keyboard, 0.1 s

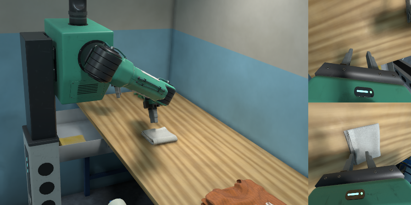R 51 818 1771, 20 90 -38, 42 -43 -80, 36. L -165 753 1977, 20 98 0, -4 1 -100, 43. Base. Camera 1696, 2 37 93, 100 -6 0

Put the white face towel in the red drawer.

R> a1 r6 w2 i2 j1
